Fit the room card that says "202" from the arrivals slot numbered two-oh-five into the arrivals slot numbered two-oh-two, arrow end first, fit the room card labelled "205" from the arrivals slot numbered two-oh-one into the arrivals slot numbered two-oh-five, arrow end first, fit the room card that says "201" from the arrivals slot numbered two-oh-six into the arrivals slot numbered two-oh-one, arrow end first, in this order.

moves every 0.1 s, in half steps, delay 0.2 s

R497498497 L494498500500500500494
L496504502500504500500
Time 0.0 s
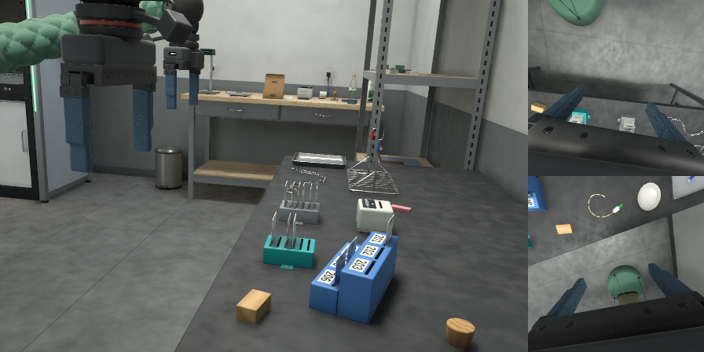C514 R458530375500600500474500403110e392492269 L454529517500600500526500597110e363484605

L496514502500512500483
L496536507500520500500
L496560510500528500488
L498576514500534500500
L499582513501536499489
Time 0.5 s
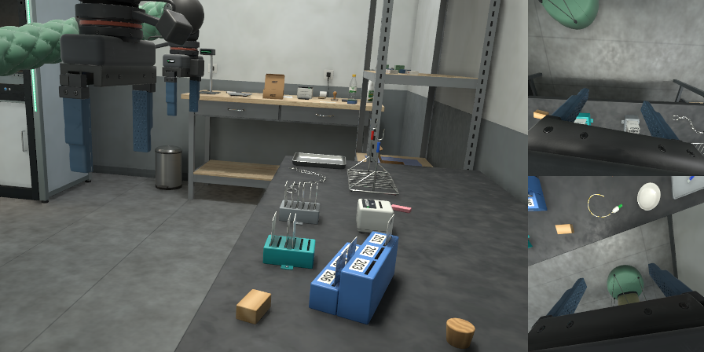C514 R458530375500600500474500403110e392492269 L454533517500600500533500594093e364488606

L504578504501536499500
L512566492500534500488
L521548487500530500500
L523524484500522500500e558682491
L521508484500514497500e554682480
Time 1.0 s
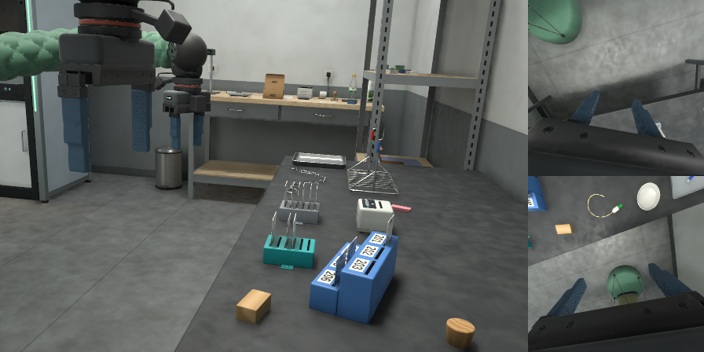C514 R458530375500600500474500403110e392492269 L456553519499600500561500580058e365496607

L519502479500512497500e558650470
L518504478500514500500
R496496496 L526500469500516500489
L541500456501520499500
L555498447501524499483
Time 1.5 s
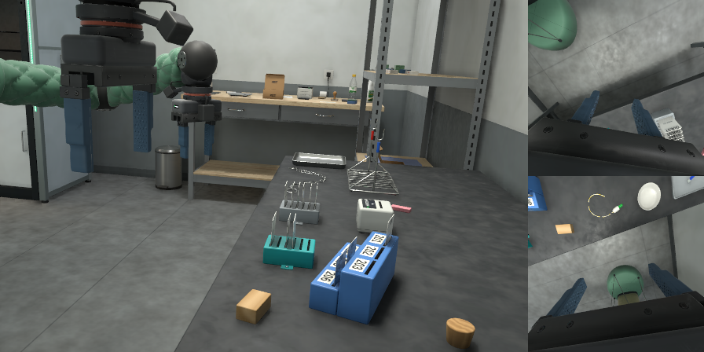C514 R458530375500600500474500403110e392492269 L463557513500600499573501568058e376529603

L566496438500528500500
L571494432500530500489e604566414
L576492424501534499500e605534417
L578492422501534499496e599506423
L578494422501534499500e592496427
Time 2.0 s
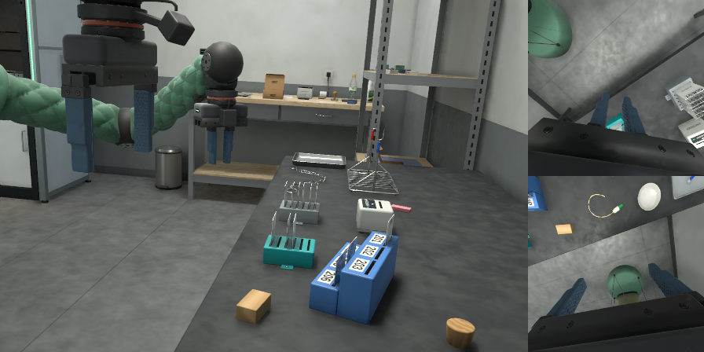C514 R459530375500600500474500403110e392492269 L479557498499600499587501549024e399552585

L582494421499536499500e589492425
L583494422499536499500e585474429
L583494422500534497500e581452433
L579494424500534497500e573434442
L582494421499534499500e571428438
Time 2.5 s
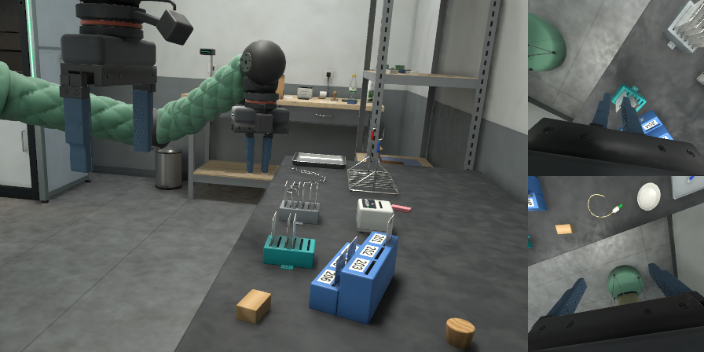C514 R458530375500600500474500403110e392492269 L500557477499600500598501519020e422550567

L583494422499534499500e568422435
L583494422499534499500e567430425
L581494428500534497500e561456417
L581498425497536497500
L573504434499534499500
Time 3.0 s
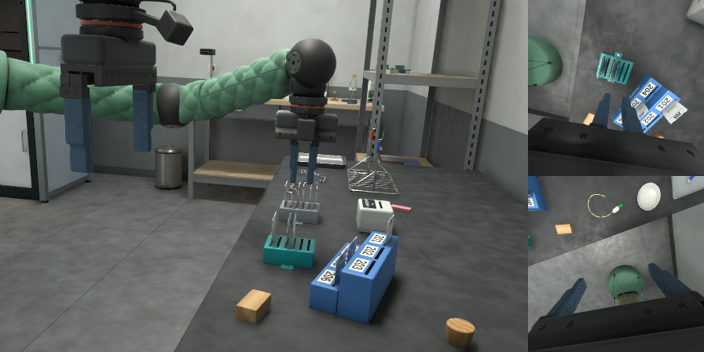C514 R458530375500600500474500403110e392491269 L522556456499600501599501488020e439531551

L564512440499534499500
L549520453499530499500
L534530466499526499500
L519528482500516497500
L507522496500508497500
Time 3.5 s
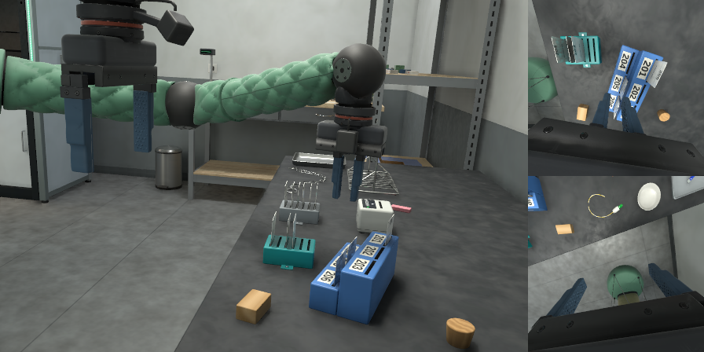C514 R458530375500600500474500403110e392491269 L537558442499600500592501461020e450528530

L500512500
hold
L497498497
hold
hold
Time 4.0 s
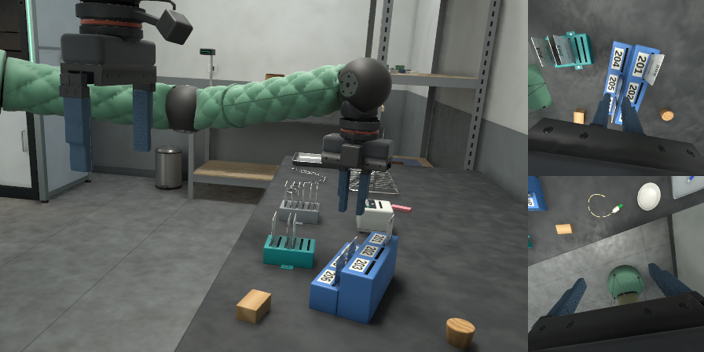C514 R458529375500600500474500403110e392491269 L540563439500600500589500454020e451530527

hold
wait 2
L496494499
hold
L496494499
hold
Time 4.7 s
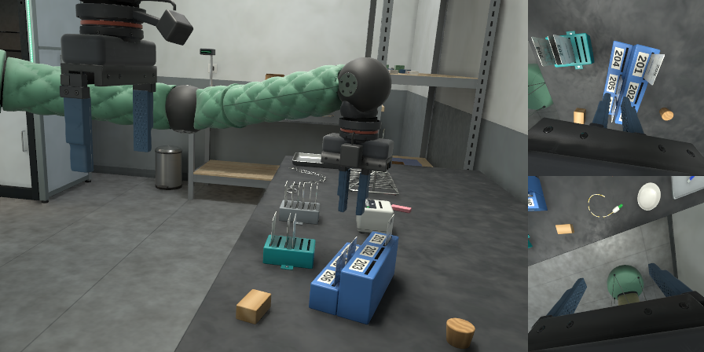C514 R458530375500600500474500403110e392491269 L540563439500600500589500454020e451530527

hold
L497506497
L500518494
L503536491500498500500
L505548488e506520476
L504552490
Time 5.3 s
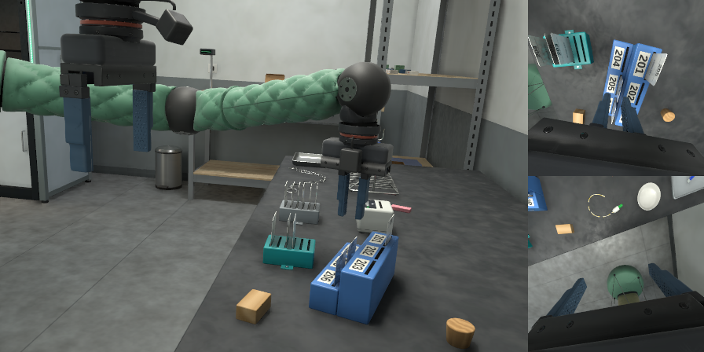C514 R458530375500600500474500403110e392491269 L540565439500600500589500454020e451531527

L501544493
L498528496
L497514500
L497504500
hold
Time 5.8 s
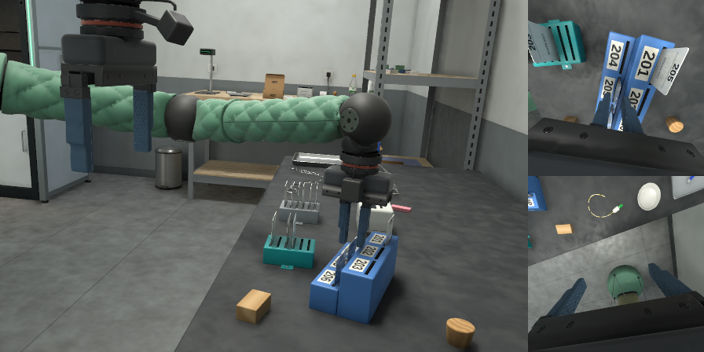C514 R458530375500600500474500403110e392491269 L541577437500600500589500455020e451535526

hold
L499496499500500500480
hold
hold
hold
hold
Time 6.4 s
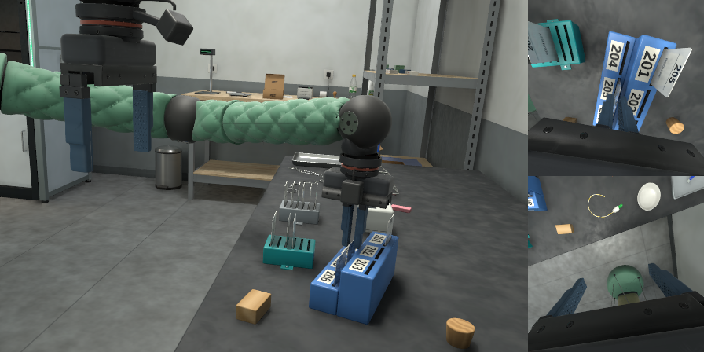C514 R458530375500600500474500403110e392491269 L542578437500600500589500455000e451536526

hold
L496486499
L496474499
L499454499
L499438499
L499420499
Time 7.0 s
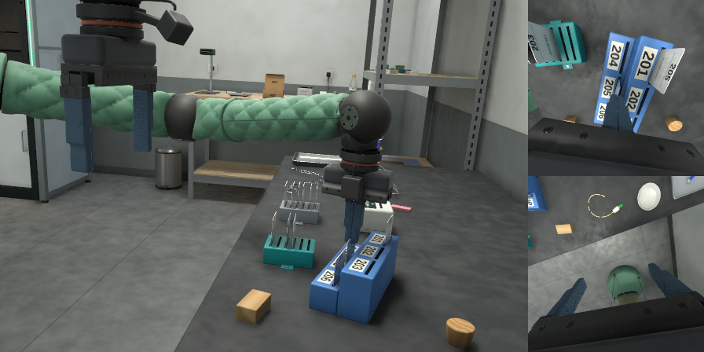C514 R458530375500600500474500403110e392491269 L541575437500600500589500455000e451535526

L497416497
L503424494e515464473
L511438491
L531462485
L544484476
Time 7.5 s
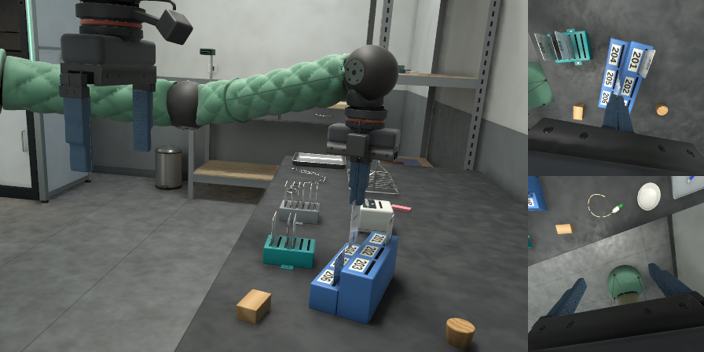C514 R458529375500600500474500403110e392491269 L542557437500600500589500455000e453527524

L546502474
L535514480
L517516491
L504512496
L499504499
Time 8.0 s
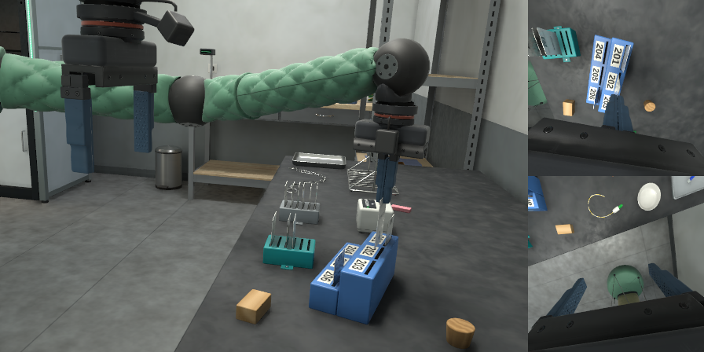C514 R458530375500600500474500403110e392491269 L552556432499600500589501455000e456523513

hold
hold
hold
hold
L497500500
L497504500
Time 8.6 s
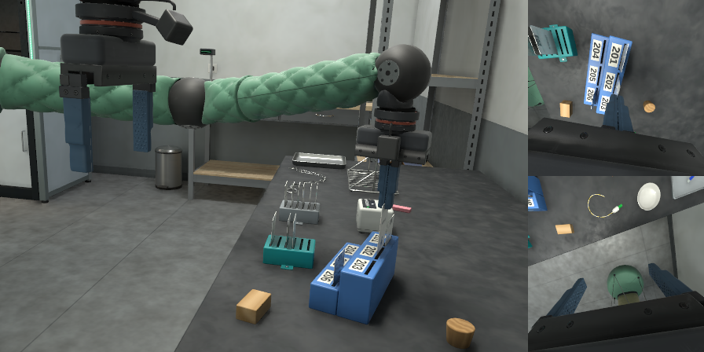C514 R458530375500600500474500403110e392491269 L553558431500600500589500455000e457524512

L496510499
L497514497
L499522499
L499526499
L496532499
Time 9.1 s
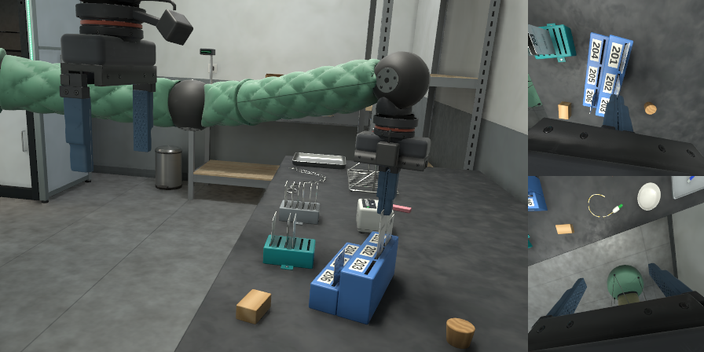C514 R458530375500600500474500403110e392491269 L553561431500600500589500455000e456526512

L496532499
L497524500
L499514499501500499520
L497506497
hold
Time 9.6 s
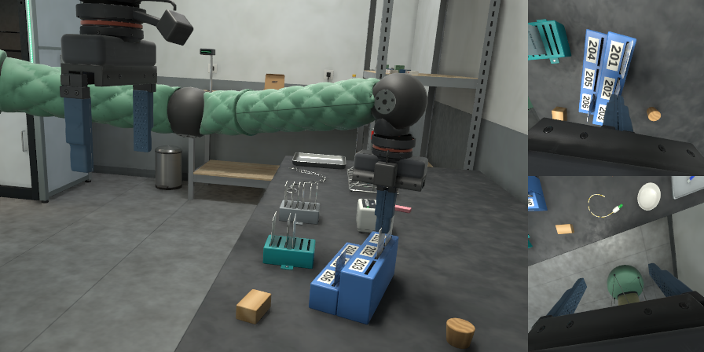C514 R458530375500600500474500403110e392491269 L553569432500600500589500455000e456530513

hold
L497496500
hold
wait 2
L497486497
L497474500
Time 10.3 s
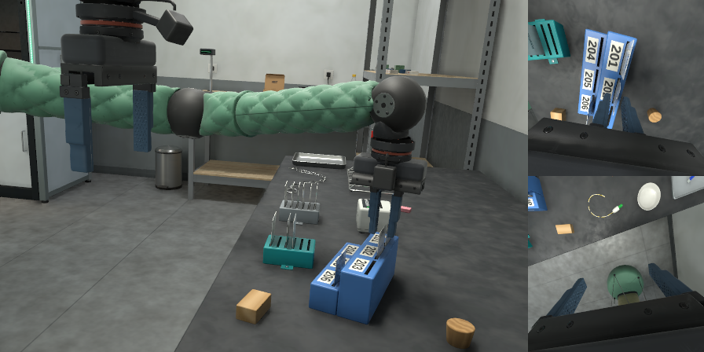C514 R458530375500600500474500403110e392491269 L553570431500600500589500455020e456530513

L502464510e506480484
L508462524
L520470543
L523488554499500501500
L525498556
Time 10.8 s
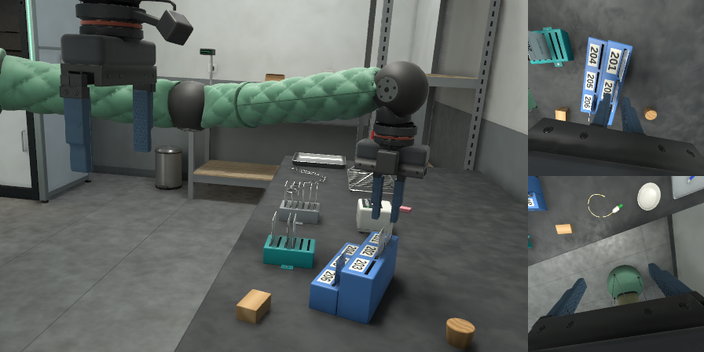C514 R458530375500600500474500403110e392491269 L554563435500600500589500455020e456526514

L520504546
L511506526
L503506514
hold
L497498500
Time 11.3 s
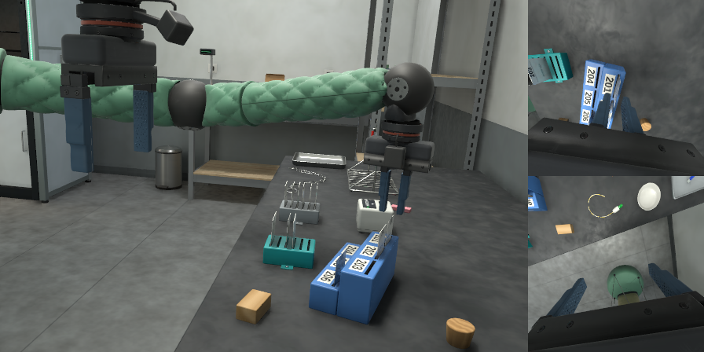C514 R458530375500600500474500403110e392491269 L560564446500600500589500455020e455526517

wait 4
L497496497
L497496494
hold
hold
L497496500
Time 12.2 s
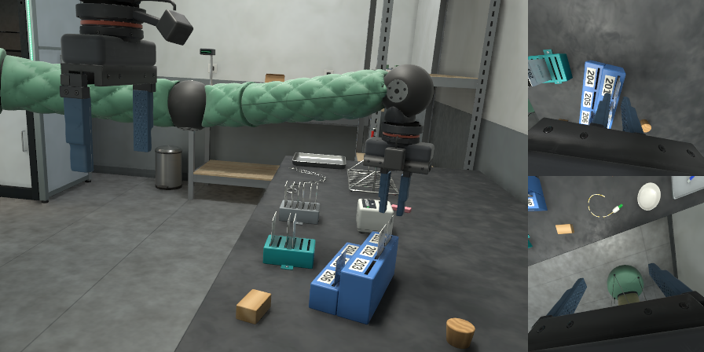C514 R458530375500600500474500403110e392491269 L560565446500600500589500455020e455526517

L497498500
L497506500
L497516500
L497520500
L497516497
L497506497
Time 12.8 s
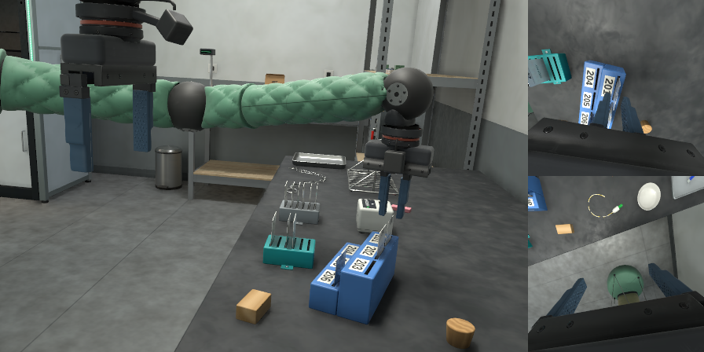C514 R458530375500600500474500403110e392491269 L560566446500600500589500455020e455527517

hold
hold
L496494499501500499480
hold
hold
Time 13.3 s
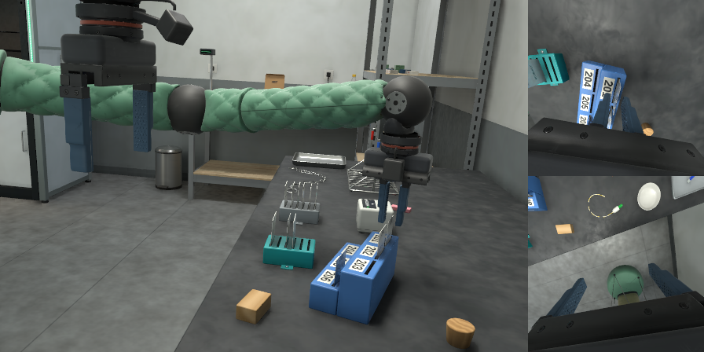C514 R458530375500600500474500403110e392491269 L560570446500600500589500455020e455529517

hold
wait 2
L499486499
L499472499
L496452499
L496438499
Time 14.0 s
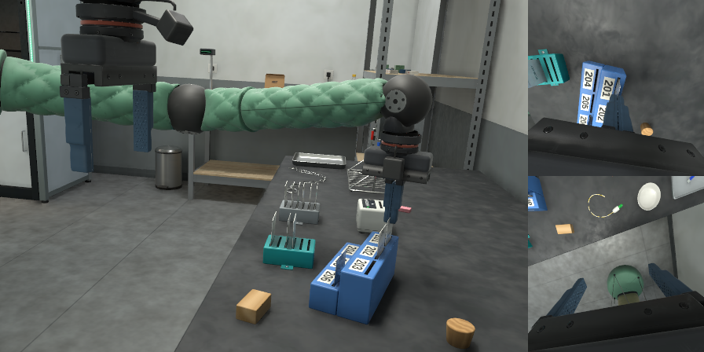C514 R458530375500600500474500403110e392491269 L560568446500600500589500455000e455528517

L494432500e512466476
L492436500
L476452505
L459474506
L444488489
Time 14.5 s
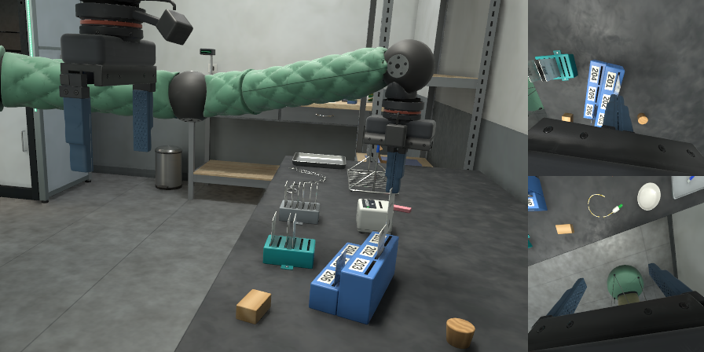C514 R458529375500600500474500403110e392491269 L559554446500600500589500455000e455521517

L438494464
L437500450499500501500
L447508451
L462530465
L478548480
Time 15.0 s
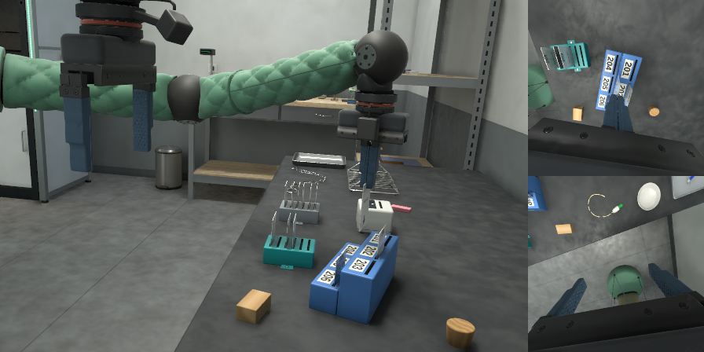C514 R458529375500600500474500403110e392491269 L545552441500600500589500455000e453523524

L490554493
L494546497e504518487
L496532499e504512487
L497516497
L497504497
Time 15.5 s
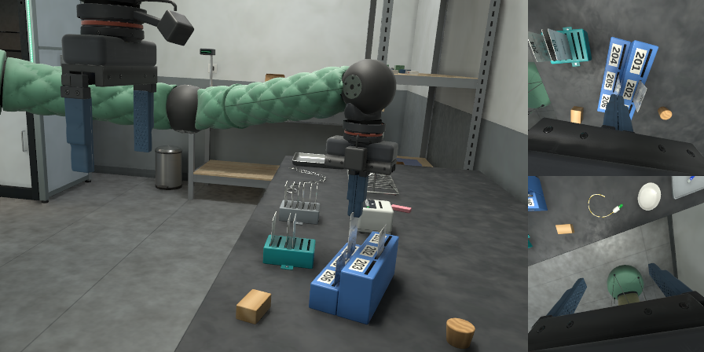C514 R458530375500600500474500403110e392491269 L541565437500600500589500455000e452529525

hold
hold
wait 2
L497500500
L497506500
L499512499
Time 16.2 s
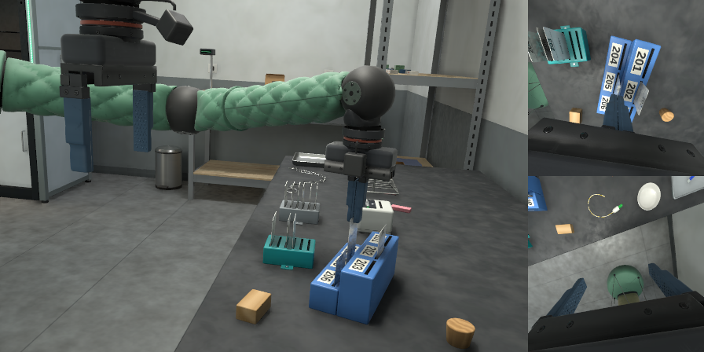C514 R458530375500600500474500403110e392491269 L541566437500600500589500455000e452530525

L499514499
L499520499
L497526500
L496530499
L496532499
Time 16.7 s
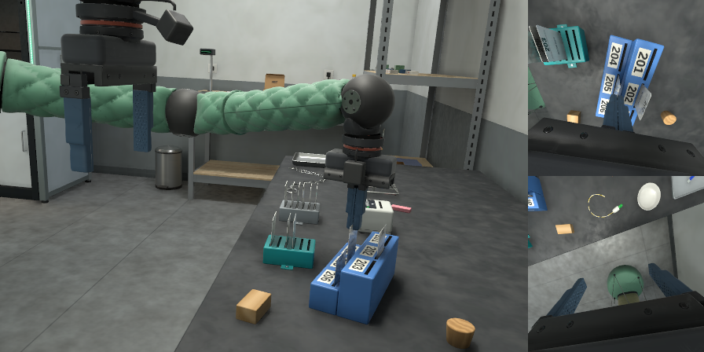C514 R458530375500600500474500403110e392491269 L542570437500600500589500455000e452532525

L497526497
L499516499501500499520
hold
hold
hold
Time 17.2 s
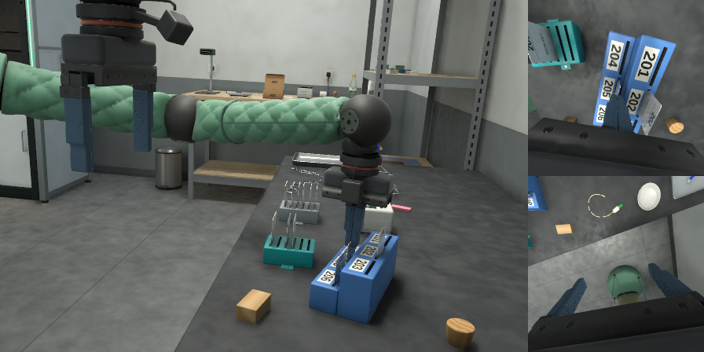C514 R458530375500600500474500403110e392491269 L542578437500600500589500455000e451536525

hold
hold
L497486497
L496476496
L491464486
L485462475
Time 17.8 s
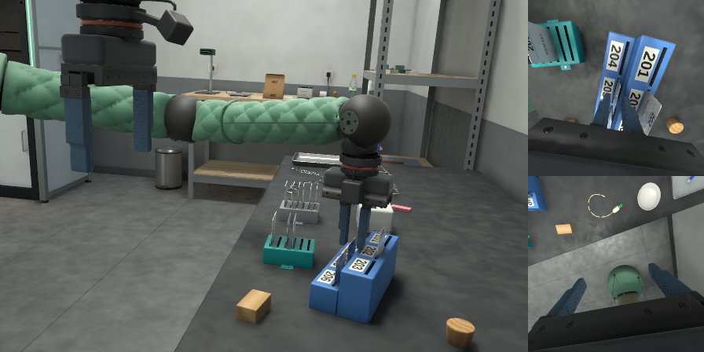C514 R458530375500600500474500403110e392491269 L542577437500600500589500455020e451535526

L477472457
L471488443
L471500443e514506458
L476502453
L485504472
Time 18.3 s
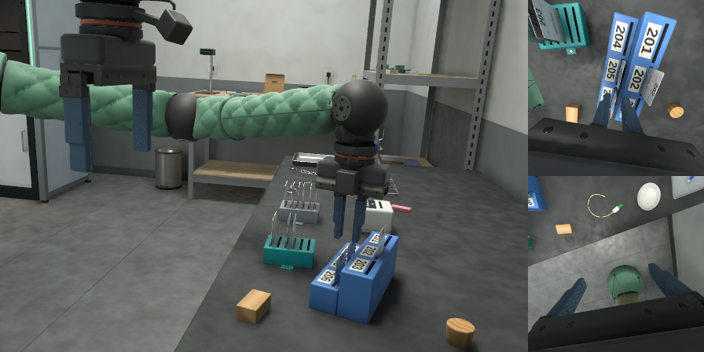C514 R458529375500600500474500403110e392491269 L537572429500600500589500455020e452534522

L491508486
L496504493
hold
hold
L497496500
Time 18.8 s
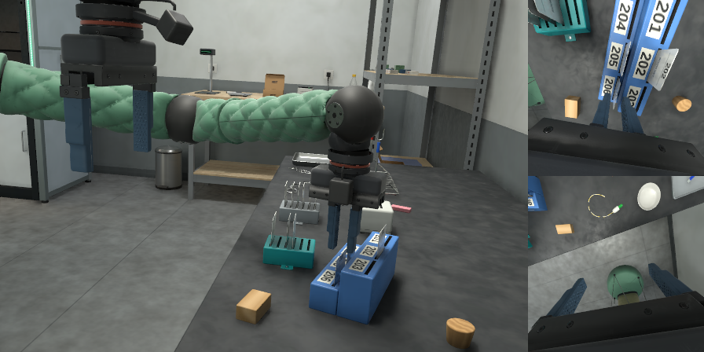C514 R458530375500600500474500403110e392491269 L534574422500600500589500455020e453535519

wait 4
L497496500
hold
hold
hold
L499508499
L499518499
L499520499
L499514499
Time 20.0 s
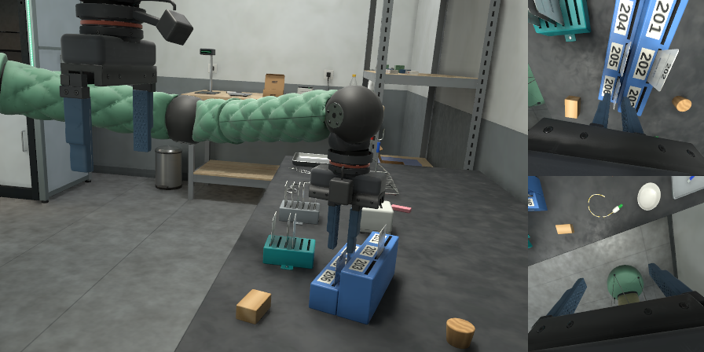C514 R458530375500600500474500403110e392491269 L534574423500600500589500455020e453535519

L496506499
hold
hold
L499498499500500500480
L499498499
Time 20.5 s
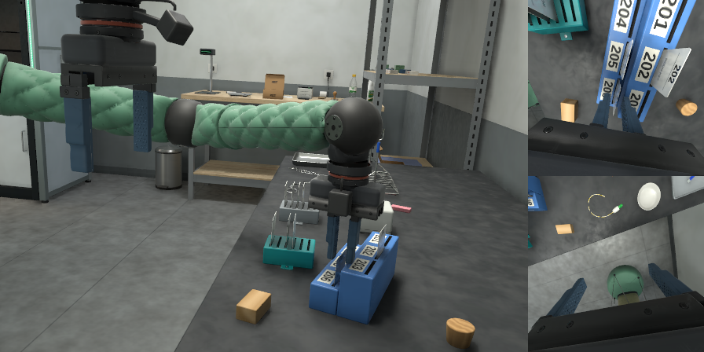C514 R458530375500600500474500403110e392491269 L534578422500600500589500455020e453537519

hold
hold
hold
hold
L496484499
L496472499
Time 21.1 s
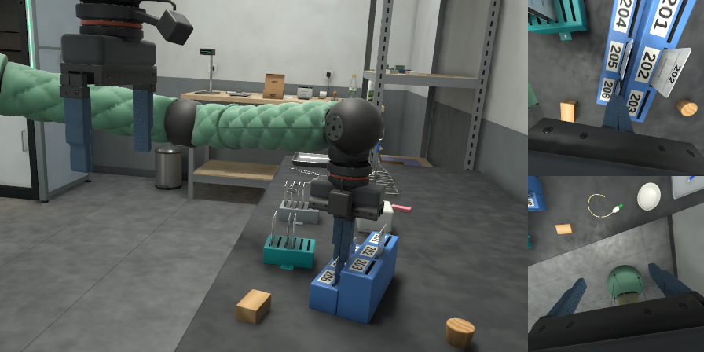C514 R458530375500600500474500403110e392491269 L534578422500600500589500455000e453537519

L497452500
L499438499
L499420499e512464481
L497414497
L501422496
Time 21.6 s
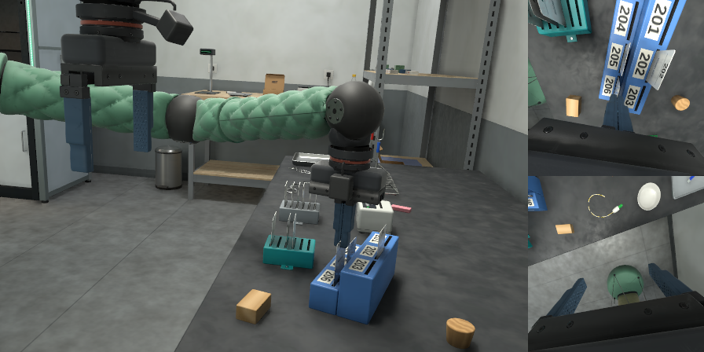C514 R458530375500600500474500403110e392491269 L534570423500600500589500455000e453534519

L510440493
L525462493
L535482500
L538496527
L537496557500500500500
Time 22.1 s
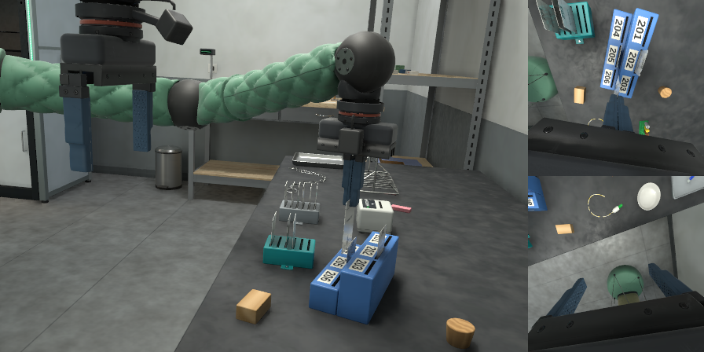C514 R458529375500600500474500403110e392491269 L537554422500600500589500455000e456525516

L538494582
L539494588e498494511
L537496581e496492510
L535496571e499494501
L536498550e505498483
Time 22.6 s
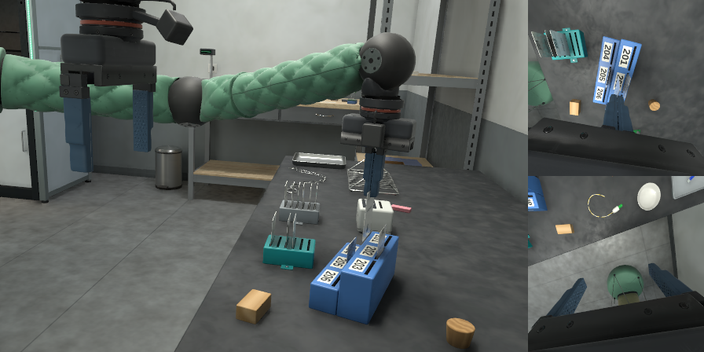C514 R458529375500600500474500403110e392491269 L548554436500600500589500455000e455524519

L535500530e510498468
L531508505e517500453
R497496497 L527514492e517500450
L515516490e513506457
L504510496
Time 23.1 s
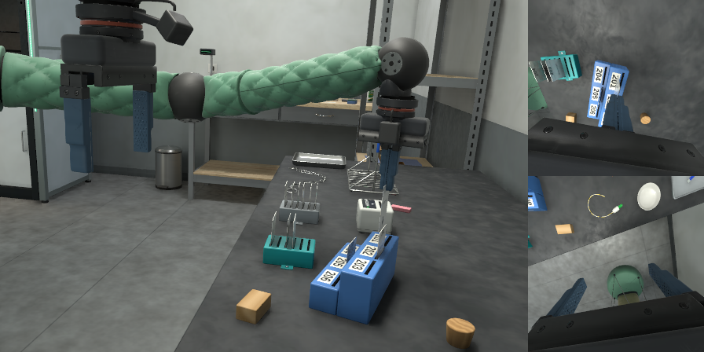C514 R458530375500600500474500403110e392491269 L558555448500600500589500455000e455522519

L497504500
R496498502
R497498500
hold
hold
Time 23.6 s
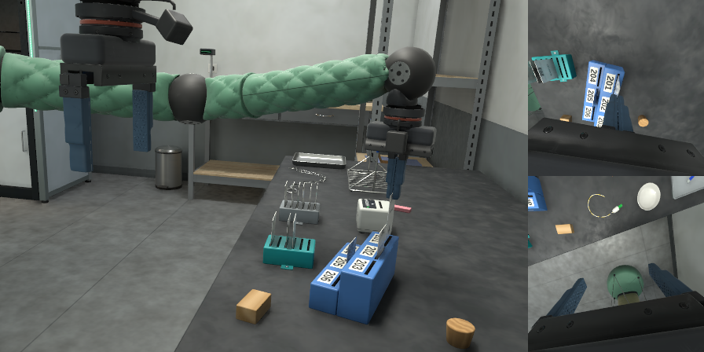C514 R458529375500600500474500403110e392491269 L560558447500600500589500455000e455522517

hold
L497500500
L497504500
L497510500
L499514499
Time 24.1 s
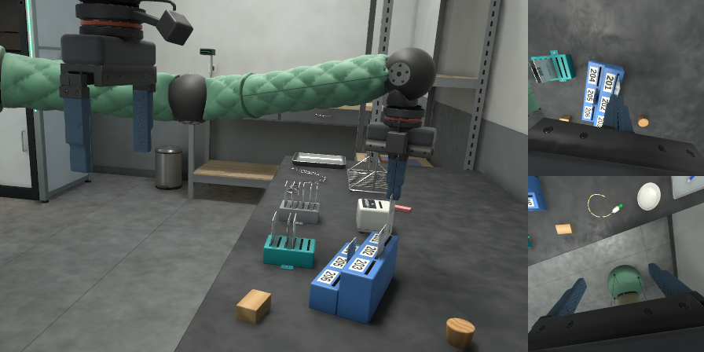C514 R458530375500600500474500403110e392491269 L560558446500600500589500455000e456523517

L499522499
L496526499
L496530499
L496530499
L497524497
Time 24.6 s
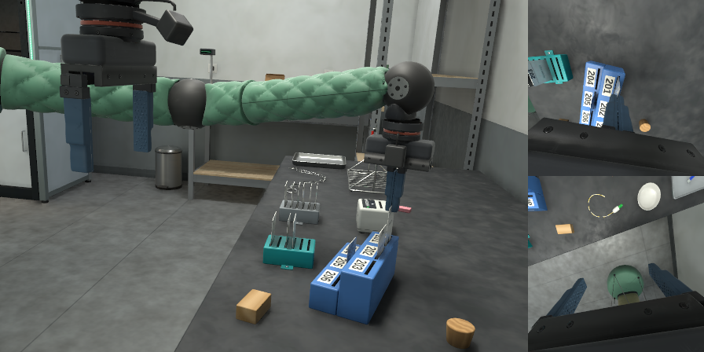C514 R458530375500600500474500403110e392491269 L560565447500600500589500455000e455525517

L499514499500500500520
L499504499
hold
L496496499
hold
